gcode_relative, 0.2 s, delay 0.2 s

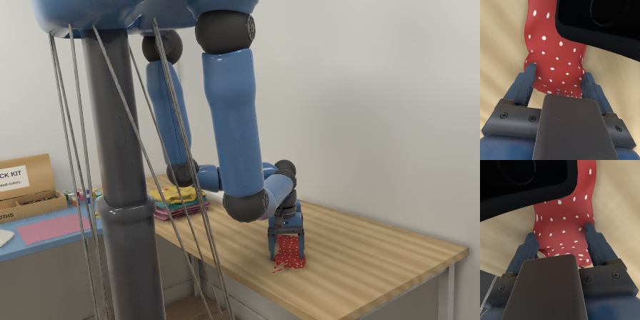R 338 34 813, 1 0 -100, 84 -54 0, 76. L 406 140 814, 0 1 -100, -84 54 1, 74. Base. Camera -304 -1041 1368, 42 88 -20, 89 -44 -7

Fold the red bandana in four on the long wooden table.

T1 G91 G1 X0.3 Y-0.6 Z0.0 A0.3 B0.2 C0.0 S82.0
T2 G91 G1 X1.3 Y0.8 Z0.0 A0.4 B-0.1 C0.0 S81.9
